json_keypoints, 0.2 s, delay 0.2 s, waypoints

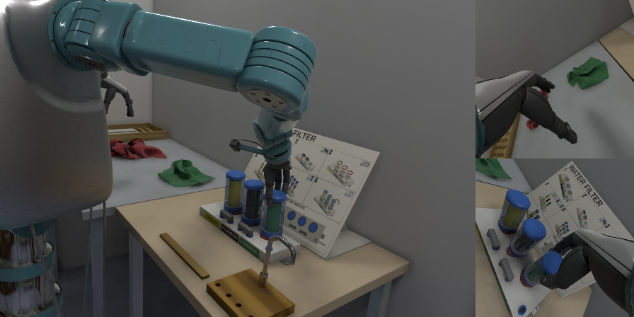R 426 -399 135, 1 0 -100, 99 10 1, 48, tips 14 13 124, 22 76 125, 5 77 126. L 459 237 246, 0 0 -100, -100 0 0, 96, tips 15 12 123, 21 -106 124, 4 -106 125. Base. Camera -364 -775 480, 81 51 -28, 55 -83 7
{"right": {"points": [425.8, -398.9, 255.3, 392.5, -402.1, 135.1, 460.2, -395.0, 135.4], "thumb": [14.1, 13.1, 124.2], "index": [21.6, 75.6, 125.3], "middle": [4.7, 76.6, 125.6]}, "left": {"points": [459.2, 237.4, 366.3, 401.2, 237.3, 246.3, 517.2, 237.3, 246.3], "thumb": [15.2, 12.0, 123.1], "index": [21.2, -105.7, 124.2], "middle": [4.1, -106.2, 125.3]}, "base": [0.0, 0.0, 0.000]}

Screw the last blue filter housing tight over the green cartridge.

{"right": {"points": [426.0, -401.0, 256.9, 391.6, -405.5, 136.8, 461.6, -397.4, 137.1], "thumb": [14.2, 11.4, 124.2], "index": [22.1, 76.2, 125.3], "middle": [4.7, 78.2, 125.6]}, "left": {"points": [459.0, 237.3, 366.4, 401.0, 237.1, 246.4, 517.0, 237.1, 246.4]}, "base": [-0.4, -0.5, 0.000]}
